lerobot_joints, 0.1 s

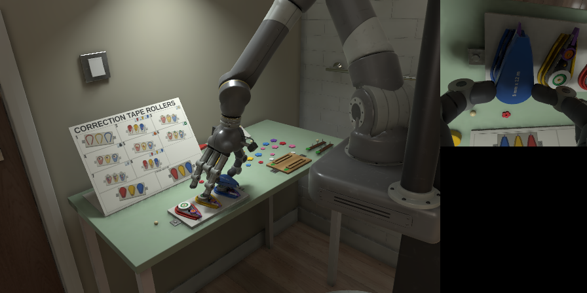R joints 41 33 57 133 -59 32 -39, 470 101 55, 12 12 -98, 7 99 13, 40, tips 0 -32 158, 30 99 175, 0 31 160, -30 95 176. Torso joints 674. Base. Camera -177 801 569, 63 -67 -39, -75 -66 -7
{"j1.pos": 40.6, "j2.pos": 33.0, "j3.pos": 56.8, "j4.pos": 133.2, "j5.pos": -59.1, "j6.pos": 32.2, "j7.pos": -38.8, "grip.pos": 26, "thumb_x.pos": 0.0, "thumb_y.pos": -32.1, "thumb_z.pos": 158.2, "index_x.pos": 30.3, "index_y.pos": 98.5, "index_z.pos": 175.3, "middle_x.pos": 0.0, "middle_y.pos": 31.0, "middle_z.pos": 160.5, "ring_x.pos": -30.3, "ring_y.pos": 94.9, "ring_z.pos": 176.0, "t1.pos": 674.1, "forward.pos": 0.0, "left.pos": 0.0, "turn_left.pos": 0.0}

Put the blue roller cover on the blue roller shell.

{"j1.pos": 40.1, "j2.pos": 34.3, "j3.pos": 55.9, "j4.pos": 132.5, "j5.pos": -60.0, "j6.pos": 32.1, "j7.pos": -39.9, "grip.pos": 17, "thumb_x.pos": 0.0, "thumb_y.pos": -27.6, "thumb_z.pos": 156.9, "index_x.pos": 30.3, "index_y.pos": 98.4, "index_z.pos": 175.4, "middle_x.pos": 0.0, "middle_y.pos": 23.8, "middle_z.pos": 158.3, "ring_x.pos": -30.3, "ring_y.pos": 94.9, "ring_z.pos": 176.0, "t1.pos": 674.1, "forward.pos": 0.1, "left.pos": 0.0, "turn_left.pos": 0.0}
